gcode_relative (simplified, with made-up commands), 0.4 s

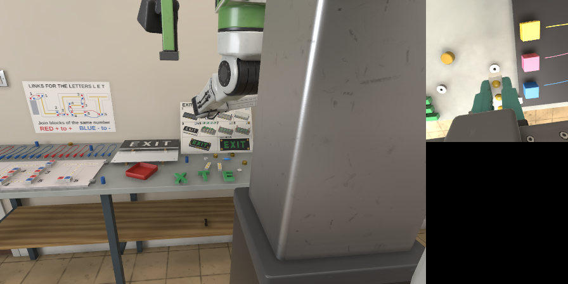R 732 -244 112, -1 1 -100, 3 -100 -1, 17. Base. Camera -297 150 537, 93 -11 -36, -11 -99 2

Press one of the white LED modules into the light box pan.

G91 G1 X59.1 Y-56.2 Z-0.2 A-0.1 B0.1 C-1.7 S0.0
